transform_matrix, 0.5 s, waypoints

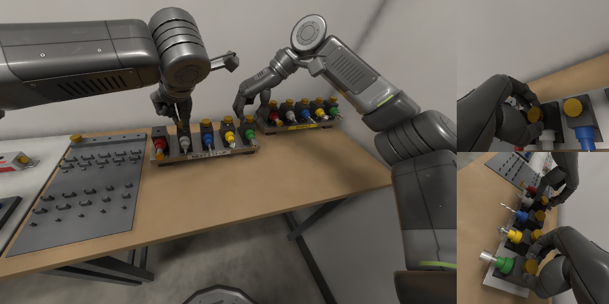R 580 -200 106, 0 0 -100, 14 99 0, 17, tips 15 31 123, 23 63 124, 6 63 124, -10 40 62, -21 39 56. L 579 -4 105, 0 1 -100, -94 -33 0, 18, tips 15 -30 123, 23 -64 124, 6 -63 123, -10 -40 62, -21 -39 56. Base. Head -15 31. Camera 219 -26 361, 66 -22 -72, -24 -97 7
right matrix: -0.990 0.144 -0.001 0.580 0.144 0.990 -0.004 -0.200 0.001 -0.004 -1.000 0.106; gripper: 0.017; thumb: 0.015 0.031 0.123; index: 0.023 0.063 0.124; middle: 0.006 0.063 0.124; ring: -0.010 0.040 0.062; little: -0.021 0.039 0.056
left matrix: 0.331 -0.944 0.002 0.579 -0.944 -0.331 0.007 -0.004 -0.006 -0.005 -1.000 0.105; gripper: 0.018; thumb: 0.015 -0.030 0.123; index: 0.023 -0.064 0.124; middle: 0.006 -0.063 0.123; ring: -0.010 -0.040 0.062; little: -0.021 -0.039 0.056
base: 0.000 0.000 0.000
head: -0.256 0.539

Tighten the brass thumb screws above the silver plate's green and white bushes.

right matrix: -0.405 0.914 0.000 0.580 0.914 0.405 -0.004 -0.199 -0.004 -0.002 -1.000 0.106; gripper: 0.002; thumb: 0.017 0.046 0.119; index: 0.022 0.056 0.123; middle: 0.006 0.057 0.122; ring: -0.010 0.041 0.057; little: -0.021 0.040 0.052
left matrix: -0.618 -0.786 -0.001 0.579 -0.786 0.618 0.005 -0.003 -0.003 0.004 -1.000 0.106; gripper: 0.002; thumb: 0.016 -0.050 0.117; index: 0.022 -0.053 0.122; middle: 0.006 -0.056 0.121; ring: -0.010 -0.041 0.057; little: -0.021 -0.041 0.052
